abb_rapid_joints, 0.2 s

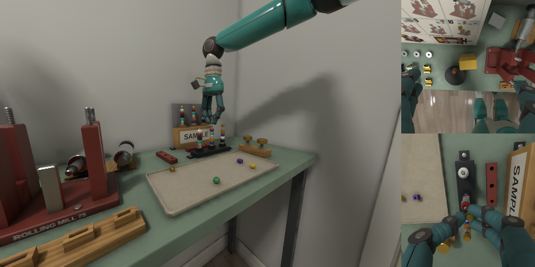R joints 143 83 -120 89 114 -77 25, 549 -364 904, -1 0 -100, 100 1 -1, 2, tips 0 -11 146, 12 8 146, -12 8 146. L joints 151 73 -97 89 -60 101 -43, 509 225 1079, 0 0 -100, 0 -100 0, 126, tips 0 75 145, 12 -74 147, -12 -74 147. Torso joints 365. Base. Head -34 10. Camera 169 -52 943, 81 -55 -18, -56 -83 0
T_ROB_R: MoveAbsJ [142.7,82.5,-120.3,89.1,114.4,-77.0,25.5], vmax, fine, tool0;
T_ROB_R: g_MoveTo 1.8;
T_ROB_R: Set_thumb [0.0,-10.9,145.6];
T_ROB_R: Set_index [11.5,7.5,146.0];
T_ROB_R: Set_middle [-11.5,8.3,146.1];
T_ROB_L: MoveAbsJ [151.2,73.3,-96.8,89.4,-59.5,100.6,-43.1], vmax, fine, tool0;
T_ROB_L: g_MoveTo 126.1;
T_ROB_L: Set_thumb [0.0,75.1,145.4];
T_ROB_L: Set_index [11.5,-74.0,146.6];
T_ROB_L: Set_middle [-11.5,-74.0,146.6];
Set_torso [365.1];
Set_base [0.0,0.0,0.0];
Set_head [-34.3,10.5];

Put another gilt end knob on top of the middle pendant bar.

T_ROB_R: MoveAbsJ [142.7,83.5,-120.3,91.2,113.9,-75.9,26.7], vmax, fine, tool0;
T_ROB_R: g_MoveTo 0.0;
T_ROB_R: Set_thumb [0.0,-4.9,142.7];
T_ROB_R: Set_index [11.5,3.9,144.4];
T_ROB_R: Set_middle [-11.5,2.5,143.5];
